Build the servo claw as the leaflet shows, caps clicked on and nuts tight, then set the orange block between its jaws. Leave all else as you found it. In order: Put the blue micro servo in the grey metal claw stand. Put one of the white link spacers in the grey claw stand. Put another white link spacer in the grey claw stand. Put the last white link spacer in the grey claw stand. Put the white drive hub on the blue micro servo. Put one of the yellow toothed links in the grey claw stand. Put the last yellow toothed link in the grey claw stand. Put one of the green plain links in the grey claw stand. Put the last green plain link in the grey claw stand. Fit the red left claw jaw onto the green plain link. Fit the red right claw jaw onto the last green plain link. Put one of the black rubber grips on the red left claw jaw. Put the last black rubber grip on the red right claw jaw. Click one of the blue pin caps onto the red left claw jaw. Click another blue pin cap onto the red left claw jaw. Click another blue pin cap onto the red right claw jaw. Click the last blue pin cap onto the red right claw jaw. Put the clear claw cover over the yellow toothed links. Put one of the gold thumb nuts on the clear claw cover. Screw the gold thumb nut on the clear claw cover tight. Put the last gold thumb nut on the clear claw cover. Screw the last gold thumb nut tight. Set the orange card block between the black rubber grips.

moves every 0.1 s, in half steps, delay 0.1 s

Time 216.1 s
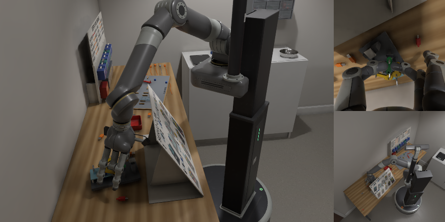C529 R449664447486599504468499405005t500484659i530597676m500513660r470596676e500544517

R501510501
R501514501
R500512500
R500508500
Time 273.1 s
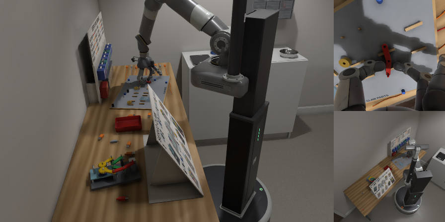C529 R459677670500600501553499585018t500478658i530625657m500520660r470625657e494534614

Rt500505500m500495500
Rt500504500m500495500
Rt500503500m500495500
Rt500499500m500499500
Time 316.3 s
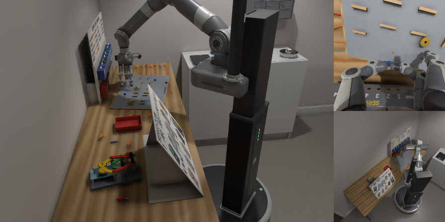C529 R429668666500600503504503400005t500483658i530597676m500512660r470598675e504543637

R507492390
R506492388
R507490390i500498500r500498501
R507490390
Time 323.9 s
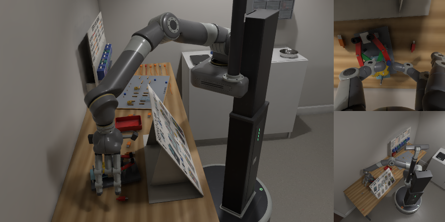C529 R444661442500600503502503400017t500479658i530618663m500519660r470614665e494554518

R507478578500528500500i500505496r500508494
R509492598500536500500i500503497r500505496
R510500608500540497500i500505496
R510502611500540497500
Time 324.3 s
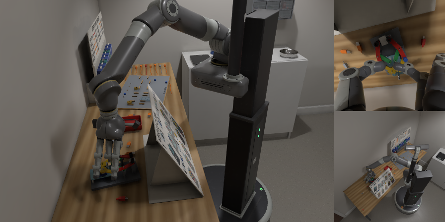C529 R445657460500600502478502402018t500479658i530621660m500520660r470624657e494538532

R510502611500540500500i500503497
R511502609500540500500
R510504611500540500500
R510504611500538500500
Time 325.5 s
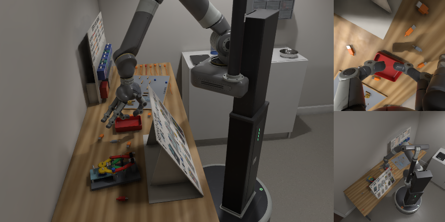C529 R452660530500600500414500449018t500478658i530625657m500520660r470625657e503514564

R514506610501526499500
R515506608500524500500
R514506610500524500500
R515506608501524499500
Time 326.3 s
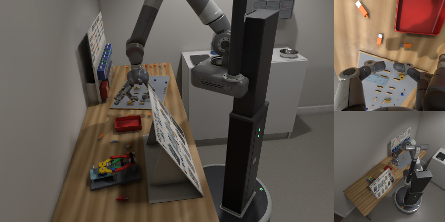C529 R458663579501600500401501485018t500478658i530625657m500520660r470625657e508509585

R515506611501522499500
R515506608501522499500
R515506608501522499500
R517506610500520500500
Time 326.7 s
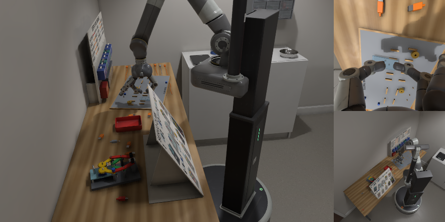C529 R461664603502600500400502502018t500478658i530625657m500520660r470625657e510510596

R515508608500520500500
R515508608501520499500
R515506608501520499500
R518506608500520500500
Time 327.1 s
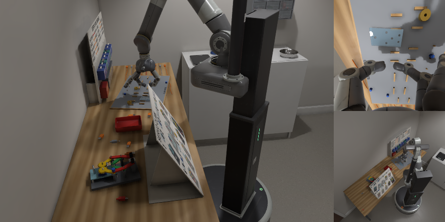C529 R465666630503600499402503520018t500478658i530625657m500520660r470625657e512514611

R518506608501518501500
R518508608503518500500
R516508605501518499500
R514508604500518500500
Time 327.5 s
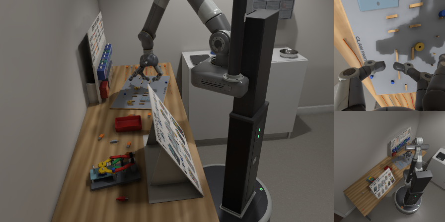C529 R468667652502600499405502532018t500478658i530625657m500520660r470625657e514518620

R514506595500516500500
R514504577500512500500
R509502554503508500500
R506502536503506500500
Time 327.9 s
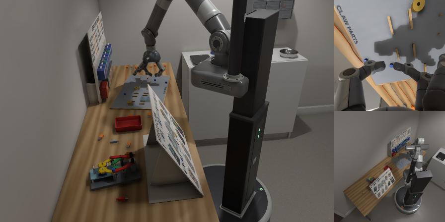C529 R471669672503600498410504543018t500478658i530625657m500520660r470625657e515524630

R502500520500504500500
R501500510500502500500
R501500507
hold
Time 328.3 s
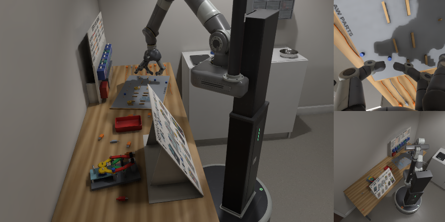C529 R472669678503600498411503546018t500478658i530625657m500520660r470625657e515526632

hold
hold
R500500500
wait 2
R499512501500502500500
R499526501
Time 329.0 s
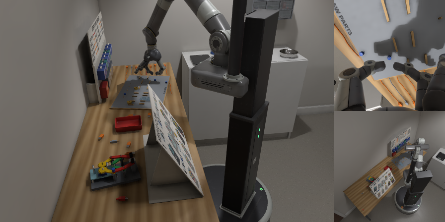C529 R472669678503600499411503546018t500478658i530625657m500520660r470625657e515526632

R500532500
R500532500
R501526499
R500518500
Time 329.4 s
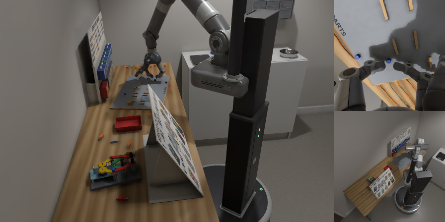C529 R472675678503600498412503547018t500478658i530625657m500520660r470625657e513530634

hold
R500502500
Rt500504500m500496500
Rt500505500m500495500
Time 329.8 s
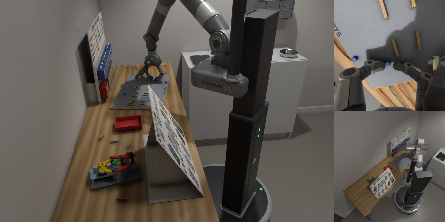C529 R472678678503600499412503547017t500479658i530625657m500519660r470625657e512531635

Rm500495500
Rt500504500m500495500
Rt500503500m500495500
Rt500503500m500495500
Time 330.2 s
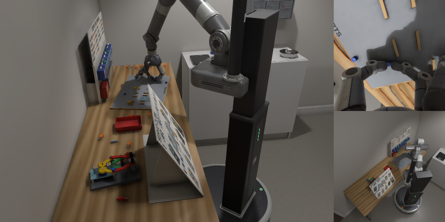C529 R472678678503600499412503547006t500484658i530625657m500513660r470625657e512531635

R500498500t500500499i500499501m500498499
R500494500t500502498i500496504m500495497r500498502
R500488500i500493506r500495504
R500478500t500504498i500493506m500494497r500494505
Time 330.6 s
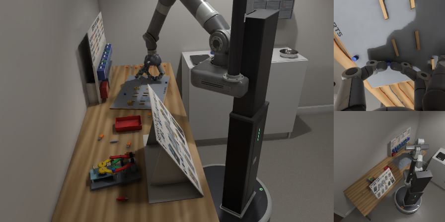C529 R472676678503600499412503547005t500483658i530622660m500512660r470623659e513530635

R501472499t500505498i500494505r500494505
R501472499t500505497i500492506m500493496r500492506
R500474500t500506497i500493505m500492496r500492506
Ri500494504m500491496r500492506
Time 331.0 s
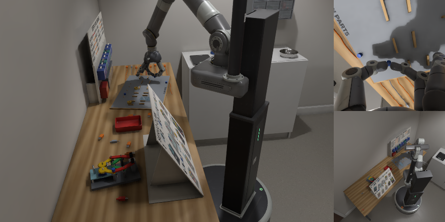C529 R472670678503600499412503547005t500484658i530613667m500512660r470614666e515527632

R500496500t500507496i500493504m500490495r500492505
R500500500i500492505r500493504
Ri500492505r500495503
R500498497i500492504r500494503
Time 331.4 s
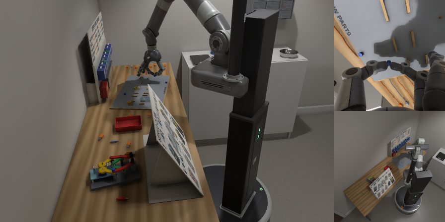C529 R472670678503600499412503547005t500484658i530604672m500512660r470605671e515526632

R498498483500502500500r500494503
R493496463
R490496439500504500500i500495502r500495502
R488496419500506500500
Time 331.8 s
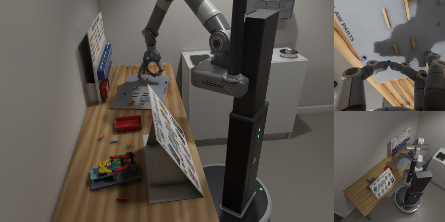C529 R471669670503600499413503549005t500484658i530598675m500512660r470599674e514524628

R486494402500508500500r500496502
R486494393500508500500
R485494389500508500500
R483496390499508501500
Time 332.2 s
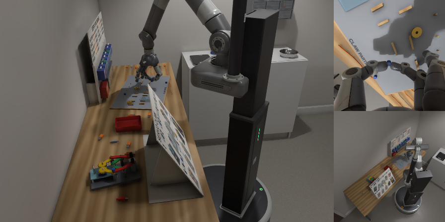C529 R468668648502600499416502554005t500484658i530595676m500512660r470595676e511517616

R483496390499508501500
R486494390500508500500
R485494389500508500500
R483496390500508500500
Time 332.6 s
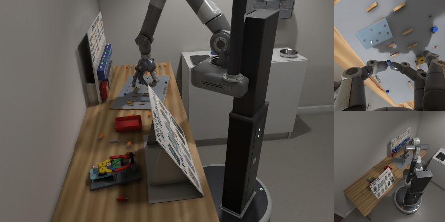C529 R465667626501600499419502559005t500484658i530595676m500512660r470595676e509514606

R485496392499508499500
R485494392497508500500
R483494390499508501500
R485494389500508500500
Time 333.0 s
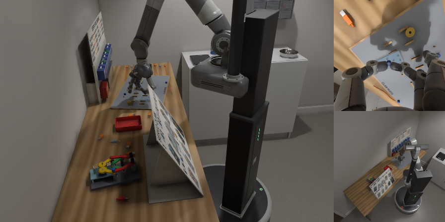C529 R461666602501600499423502564005t500484658i530595676m500512660r470595676e507511592

R485496389500508500500
R486496390500508500500
R486494390499508501500
R485494389499508501500
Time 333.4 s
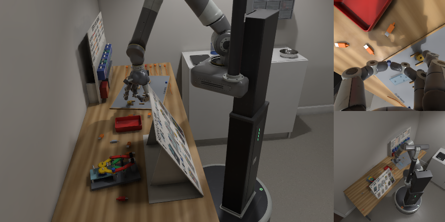C529 R458665577501600499428501569005t500484658i530595676m500512660r470595676e506510577

R486494390500508500500
R487494392500508500500
R486494390499508501500
R489496391499510501500
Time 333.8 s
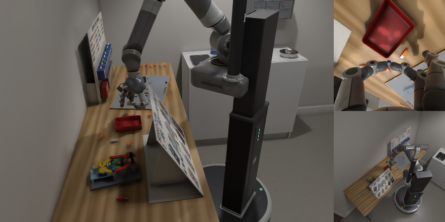C529 R455663550501600499433501574005t500484658i530595676m500512660r470595676e507511559

R489496391500510500500
R489494391500510500500
R490494389499510501500
R490494389500510500500
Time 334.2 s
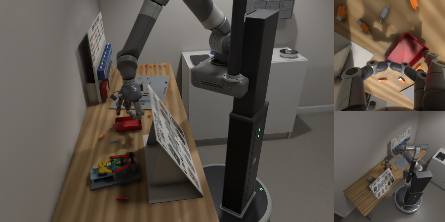C529 R452662525500600500439501580005t500484658i530595676m500512660r470595676e509515545

R492494391500512500500
R493496389499512501500
R495496391497512500500
R497494391497512500500
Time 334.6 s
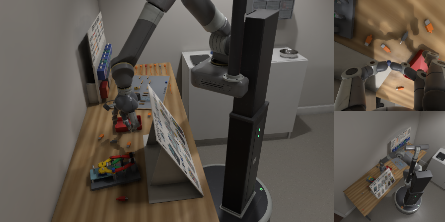C529 R451661500501600499447501585005t500484658i530595676m500512660r470595676e510520533

R499494390499514501500
R502494390499516501500
R502494390497516500500
R503494391497516500500
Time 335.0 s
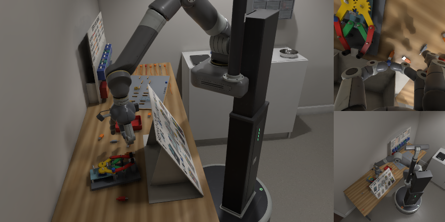C529 R451660479501600499457501590005t500484658i530595676m500512660r470595676e512525523

R504494393497516500500
R506494397497514500500
R505496414497512500500
R501498434499510501500
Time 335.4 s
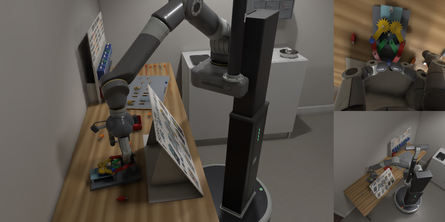C529 R452659455501600498467502594005t500484658i530595676m500512660r470595676e514535512

R499502457499506501500
R502508476497504500500
R502510490
R500508497
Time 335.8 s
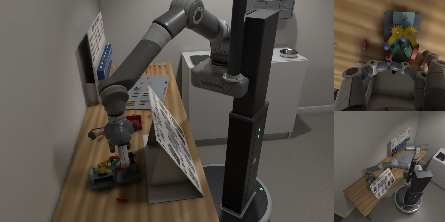C529 R452660447501600497472503596005t500484658i530595676m500512660r470595676e514541507

R500504500
hold
hold
hold
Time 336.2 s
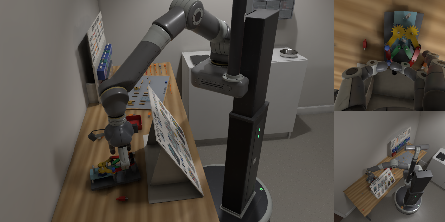C529 R452661447501600497472503596005t500484658i530595676m500512660r470595676e514542507

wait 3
R500504500
R500508500
R500508500
R499508501501500501500
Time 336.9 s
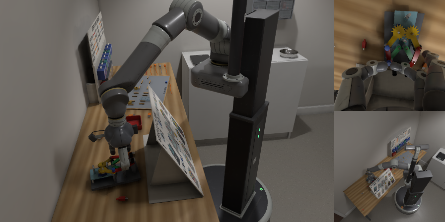C529 R452662447501600497472503596005t500484658i530595676m500512660r470595676e514542507

R499508501
R500506500
R500506500
R501506501
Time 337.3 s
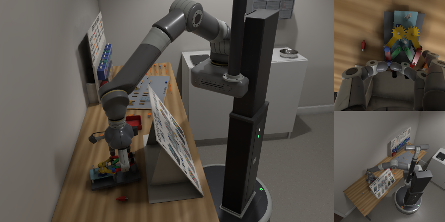C529 R452663447500600497472503596005t500484658i530595676m500512660r470595676e514543506

R501508501
R501510501
hold
hold
R501506501
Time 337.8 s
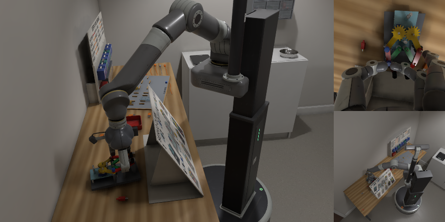C529 R452664447500600497472503596005t500484658i530595676m500512660r470595676e514543506

R501504501
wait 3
Rt500503498m500495498
Rt500499500m500499500
Rt500498500m500501500
Rt500497500m500503500
Rt500496500m500505500
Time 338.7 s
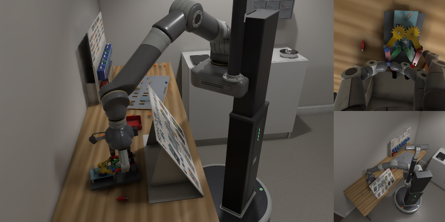C529 R452664447500600497472503596006t500483658i530595676m500512660r470595676e514543506

hold
hold
R500498500t500501500i500514493m500502500r500514492
R500488500t500499500i500520489m500503500r500519489
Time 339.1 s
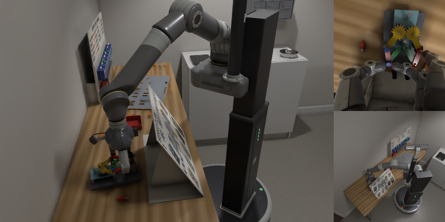C529 R452664447501600497472503596014t500479658i530595676m500516660r470595676e514544506

R501472501i500522486r500520488
R499464520i500516489r500517488
R498466551i500511491r500511491
R497478579i500506495r500507494
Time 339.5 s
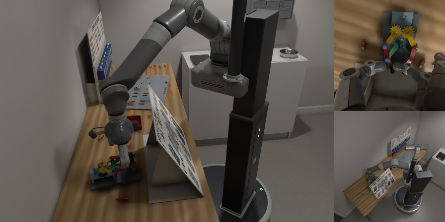C529 R452659450500600497472503596017t500479658i530620661m500519660r470619662e515540508

R496490599i500502498r500504497
R497500609501498499500
R497502612i500505496r500501499
R497500612503500500500
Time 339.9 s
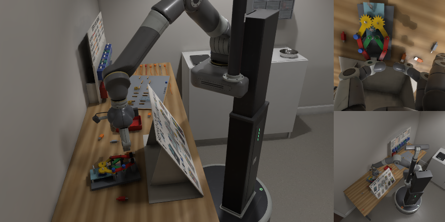C529 R451657475500600497471503596017t500479658i530622660m500519660r470624657e514526520

R495500610i500503497
R495500610
R498502610
R502502612
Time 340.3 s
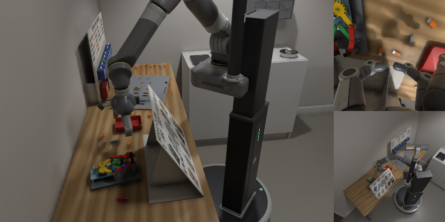C529 R450657500500600498471502596017t500479658i530625657m500519660r470625657e513518532

R507502611503500500500
R508502609
R511502609
R514504610
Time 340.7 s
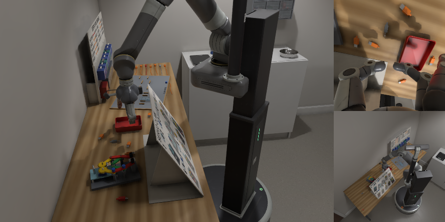C529 R452658524500600499471501596017t500479658i530625657m500519660r470625657e513513543

R517504610
R518504608501500499500
R521504608
R523504607
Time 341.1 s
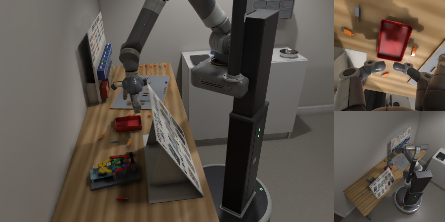C529 R455659545500600499471501596017t500479658i530625657m500519660r470625657e512510552

R525504607
R527504609
R528504607
R528506607
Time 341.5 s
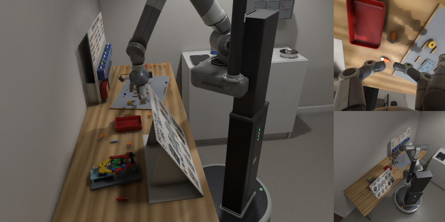C529 R461660569500600499471501596017t500479658i530625657m500519660r470625657e512507564

R530506606
R532506606500500500500
R534506605
R534504605
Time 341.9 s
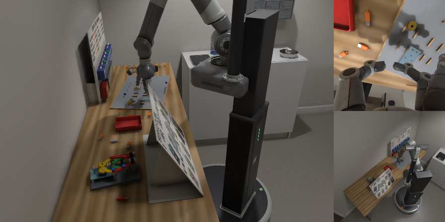C529 R467661593500600498471502596017t500479658i530625657m500519660r470625657e513506577

R534506605
R535506606
R535506606499500499500
R535506603
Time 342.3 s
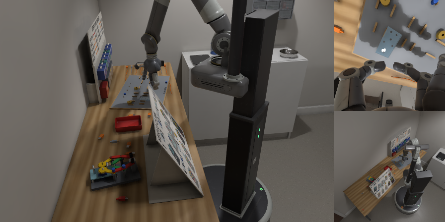C529 R475662616500600498471502596017t500479658i530625657m500519660r470625657e514506590

R535506606
R537506605
R534506605
R533506603
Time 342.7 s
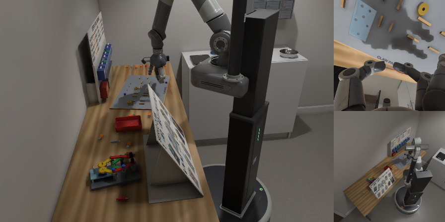C529 R484664643501600497471503596017t500479658i530625657m500519660r470625657e517510608

R534506602
R532506590
R525506572500500500500
R516510550
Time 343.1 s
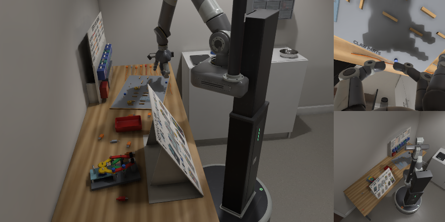C529 R490665661501600497471503596017t500479658i530625657m500519660r470625657e518513617

R509516527
R504516510
R501510501
R500506500
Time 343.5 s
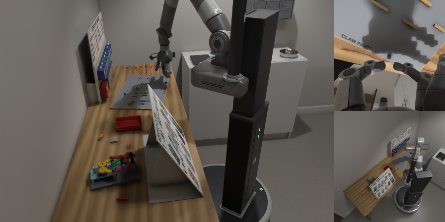C529 R491668666501600497471503596017t500479658i530625657m500519660r470625657e518516622

hold
R500502500
hold
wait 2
R499512499
